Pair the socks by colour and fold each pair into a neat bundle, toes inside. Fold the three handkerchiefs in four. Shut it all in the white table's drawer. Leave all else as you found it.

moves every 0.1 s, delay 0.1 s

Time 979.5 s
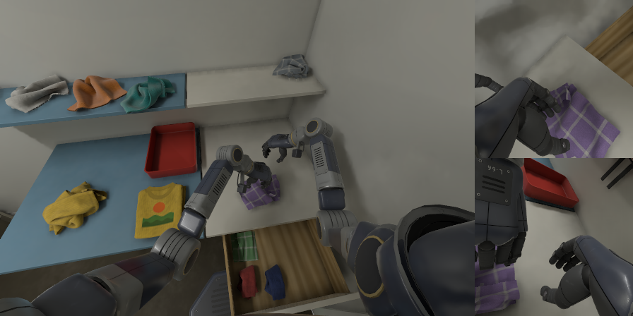C552 R534654370495600499414497551040t515519624i521574625m504574625r488575621l472576609e561624286 L520665342501600503401501490042t513497624i521440625m504440625r488440622l472417609e458622271 E490552

L507513501
L506514500499499500500
L506514500500499500500
L505515500
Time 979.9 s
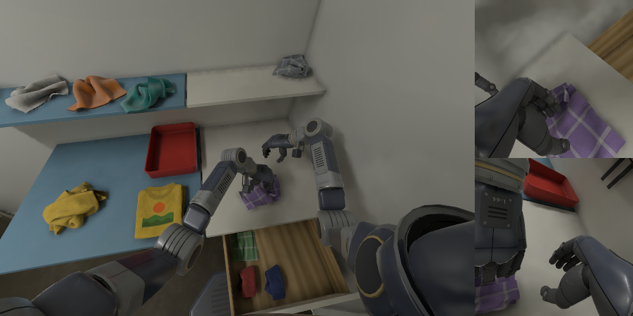C552 R534654370495600499414497551040t515519624i521574625m504574625r488575621l472576609e561624286 L523671343501600500401501487042t513497624i521440625m504440625r488440622l472417609e460620274 E490552

L503515499
L501513499
L500510498
L500508498
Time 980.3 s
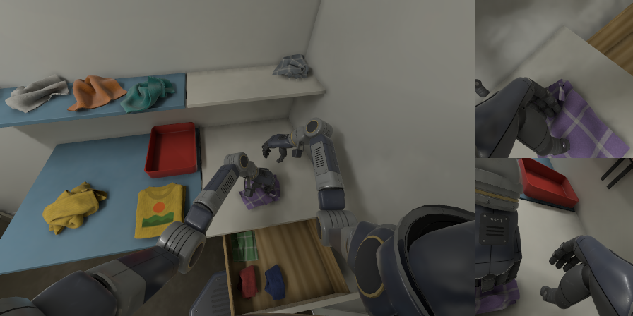C552 R534654370495600499414497551040t515519624i521574625m504574625r488575621l472576609e561624286 L524678343501600500401501487042t513497624i521440625m504440625r488440622l472417609e461619274 E490552

hold
hold
hold
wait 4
L498499498
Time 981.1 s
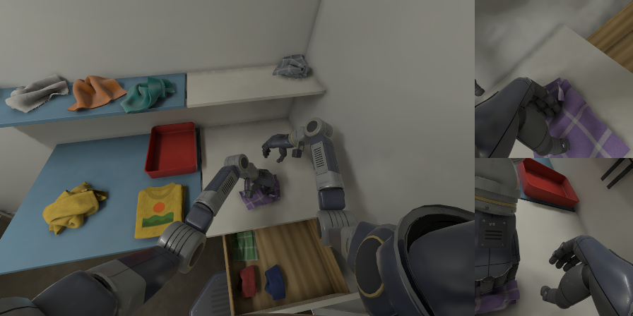C552 R534654370495600499414497551040t515519624i521574625m504574625r488575621l472576609e561624286 L525680343501600501401501487042t513497624i521440625m504440625r488440622l472417609e461619275 E490552

hold
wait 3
L499500499
L499501499
hold
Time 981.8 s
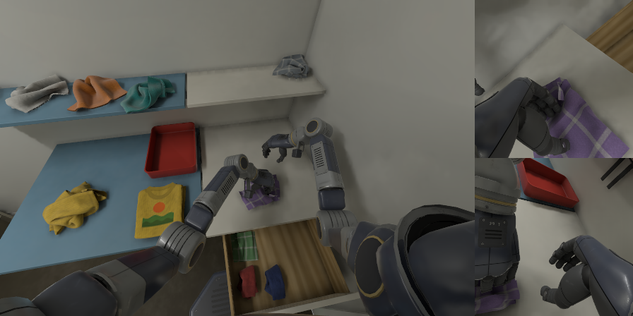C552 R534654370495600499414497551040t515519624i521574625m504574625r488575621l472576609e561624286 L524680343501600500401501487042t513497624i521440625m504440625r488440622l472417609e461619275 E490552

L499501498
hold
hold
R499500499
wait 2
L498501498500500499500
hold
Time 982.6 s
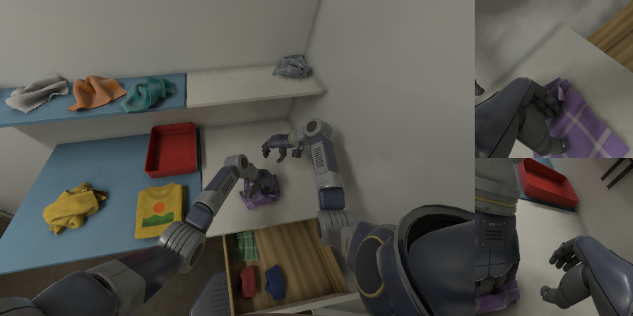C552 R534655371495600499414497551040t515519624i521574625m504574625r488575621l472576609e561624286 L525680343501600501401502487041t513497624i521441625m504441625r488440622l472417609e461619275 E490552

L498501498500500499500
L498501498501500498500
hold
hold
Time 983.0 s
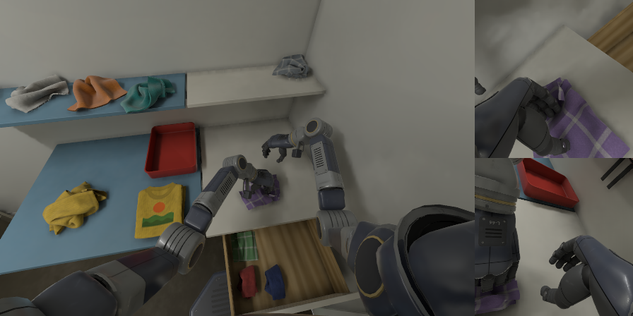C552 R534655371495600499414497551040t515519624i521574625m504574625r488575621l472576609e561624286 L524680343504600501401504487042t513497624i521441625m504440625r488440622l472417609e461620274 E490552

Li500492500m500492500r500492500l502501501
Li499491500m501491499r501490500l502490498
Li499487501m501489500r501487501l501487497
Li500485501m500488501r500486501l500486496
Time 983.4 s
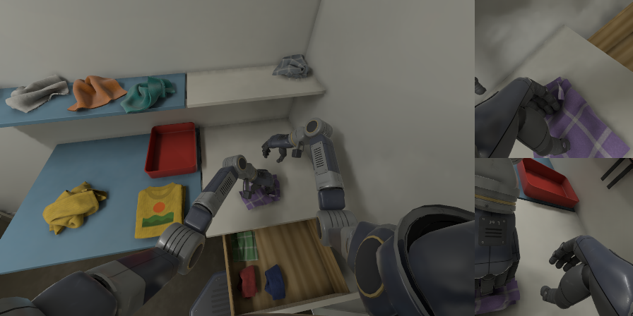C552 R534655371495600499414497551040t515519624i521574625m504574625r488575621l472576609e561624286 L524680343503600501401504487049t513497624i521433625m504433625r488432622l474412609e461620274 E490552

Li500484501m500486501r499486501l499490496
Li501485500m500487501r499487500l498491496
Li500488499m500487500r499487499
Lm500490499
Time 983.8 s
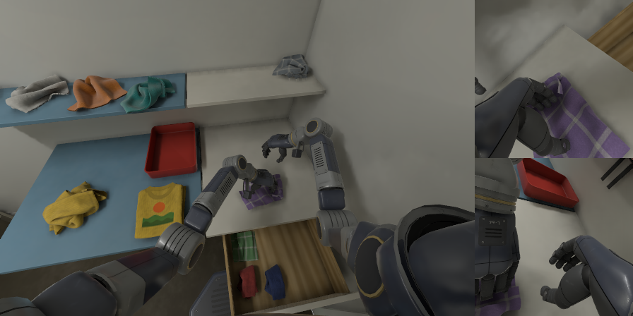C552 R534655371495600499414497551040t515519624i521574625m504574625r488575621l472576609e561624286 L524680343503600501401504487064t513497624i521416626m504419626r488417623l473401605e461620274 E490552

hold
hold
hold
hold
L499502497499500500500
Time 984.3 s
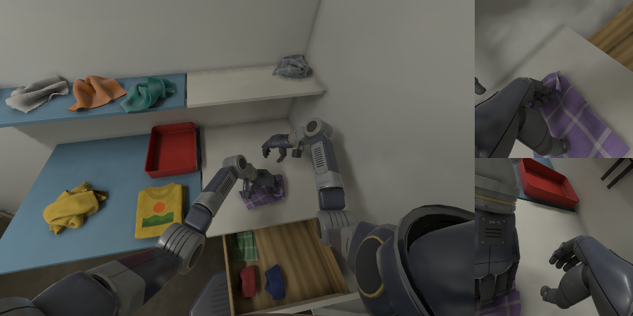C552 R534655371495600499414497551040t515519624i521574625m504574625r488575621l472576609e561624286 L524680343503600502401504487073t513497624i521409625m504409625r487409622l472396603e461620274 E490552

hold
L499502498500501501500
L499502498
L499502498500500500500
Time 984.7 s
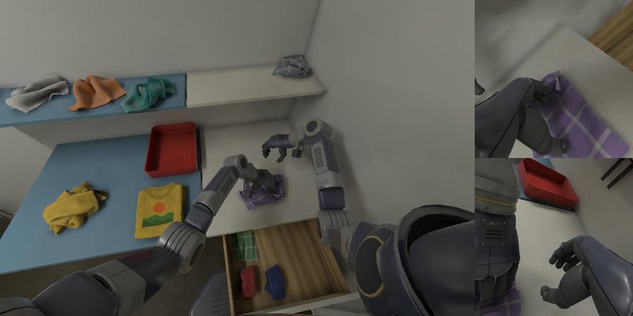C552 R534655371495600499414497551040t515519624i521574625m504574625r488575621l472576609e561624286 L525680343502600501401502487073t513497624i521409625m504409625r487409622l472396603e461619275 E490552

hold
hold
Li500498501m500487500r500489499l497494496
Li502483496m500482498r499483497l496495497
Li502483496m500482498r499483496l497495497
